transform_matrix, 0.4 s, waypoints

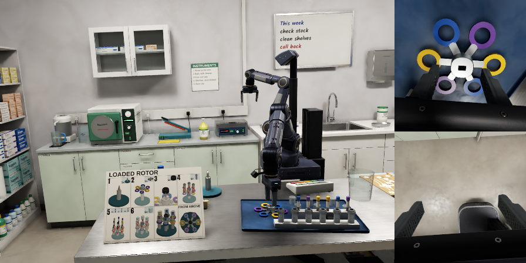R 170 -493 423, 1 -28 -96, -100 -4 0, 110. L 294 677 61, 0 -1 -100, 19 -98 1, 60. Base. Camera 662 2105 690, -2 -98 -19, -100 3 -4
right matrix: 0.035 -0.999 0.007 0.170 -0.960 -0.036 -0.276 -0.493 0.276 0.003 -0.961 0.423; gripper: 0.110
left matrix: 0.982 0.190 0.001 0.294 0.190 -0.982 -0.005 0.677 0.000 0.006 -1.000 0.061; gripper: 0.060
base: 0.000 0.000 0.000

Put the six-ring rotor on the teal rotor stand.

right matrix: 0.035 -0.999 0.007 0.170 -0.960 -0.036 -0.277 -0.493 0.277 0.003 -0.961 0.423
left matrix: 0.980 0.197 0.006 0.293 0.197 -0.980 -0.001 0.675 0.005 0.002 -1.000 0.028
